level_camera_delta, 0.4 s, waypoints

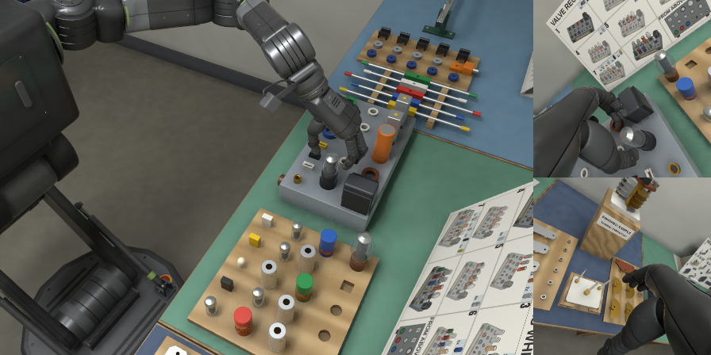R -328 559 100, 0 100 0, 72 0 -70, 96, tips 15 -12 123, 21 106 124, 4 106 125, -13 107 122, -28 104 102. L 120 678 619, 1 100 3, -88 0 47, 48, tips 15 -15 124, 24 -78 125, 7 -79 126, -10 -40 66, -21 -40 59. Base. Camera 807, 0 77 64, 100 1 0

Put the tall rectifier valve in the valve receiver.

R500500500 L499471499500500500499t500499500i500500500m500500500r500500500l500500500
